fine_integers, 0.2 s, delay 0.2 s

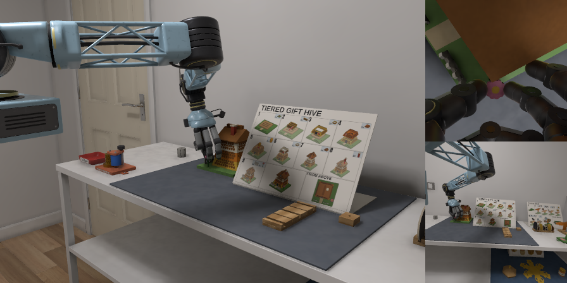R 833 53 70, 8 -17 -98, -54 -84 10, 18, tips 0 -22 175, 30 43 178, 0 19 178, -30 -25 119. Camera -246 -942 443, 73 65 -22, 66 -75 -2
83287,5329,7028,28749,-8312,1837,1806,0,-2242,17538,3034,4270,17815,0,1894,17849,-3034,-2538,11948

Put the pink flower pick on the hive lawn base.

83312,5302,7025,28741,-8309,1831,2718,0,-2888,17480,3034,4238,17811,0,2347,17791,-3034,-2543,12016
